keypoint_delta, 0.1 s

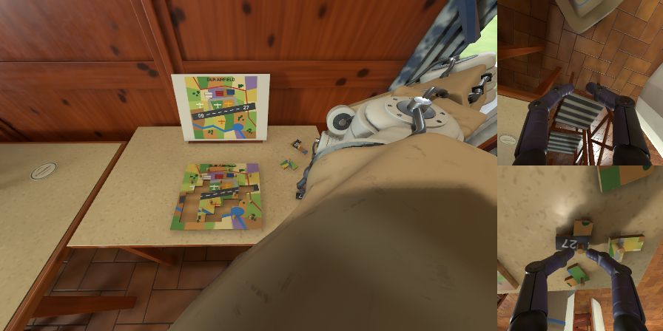R 232 575 311, -1 99 -14, 99 0 -13, 17, tips 0 -17 146, 0 17 146. L -439 465 -200, 0 100 0, 37 0 -93, 18, tips 0 17 146, 0 -17 146. Base. Head -51 52. Camera 613, 0 79 61, 100 0 0

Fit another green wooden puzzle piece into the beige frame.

R501509500495500500504501499t500501500i500500500 Lt500500500i500500500 B500500500 E501500
